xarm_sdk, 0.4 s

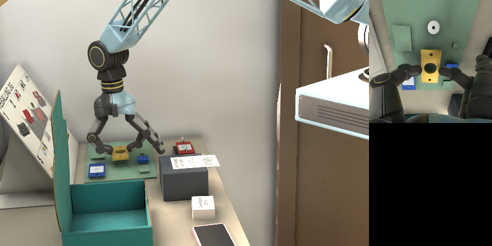R 617 435 41, -3 -4 -100, -57 -82 5, 36, tips 0 -31 158, 30 111 168, 0 28 160, -30 111 168. Camera -705 1350 642, 72 -62 -31, -66 -75 -3
arm.set_servo_cartesian([617.4, 435.0, 40.7, 177.0, -0.2, -35.0])
arm.set_gripper_position(199)
arm.move_thumb(0.0, -31.1, 158.2)
arm.move_index(30.3, 110.7, 167.9)
arm.move_middle(0.0, 28.0, 159.5)
arm.move_ring(-30.3, 110.8, 167.8)

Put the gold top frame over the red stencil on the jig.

arm.set_servo_cartesian([588.7, 381.6, 75.7, 177.5, 0.0, -35.0])
arm.set_gripper_position(117)
arm.move_thumb(0.0, -29.8, 156.9)
arm.move_index(30.3, 110.9, 167.6)
arm.move_middle(0.0, 25.5, 158.3)
arm.move_ring(-30.3, 111.1, 167.3)
